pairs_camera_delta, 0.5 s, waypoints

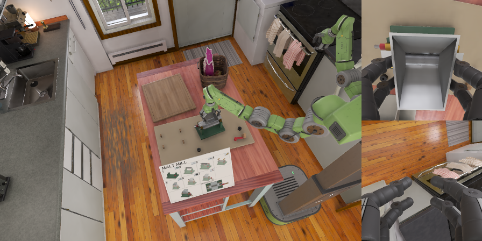R 925 -515 1486, 1 12 99, -4 -99 12, 27, tips 18 -21 146, 18 21 147, -18 21 146, -18 -22 147. L 197 -30 1482, 10 53 84, 93 -36 11, 71, tips 18 45 146, 18 -42 146, -18 -42 146, -18 45 146. Base. Camera 1439, -10 -53 -84

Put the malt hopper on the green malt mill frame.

R: position x=+0 y=+0 z=+0 rotation rx=+0.0 ry=-0.1 rz=+0.0 | L: position x=+1 y=+3 z=+6 grip=-15 thumb thumb_x=+0 thumb_y=-18 thumb_z=-2 index index_x=+0 index_y=+27 index_z=-5 middle middle_x=+0 middle_y=+26 middle_z=-5 ring ring_x=+0 ring_y=-27 ring_z=-4 | base forward=+0 left=+0 turn_left=+0.0
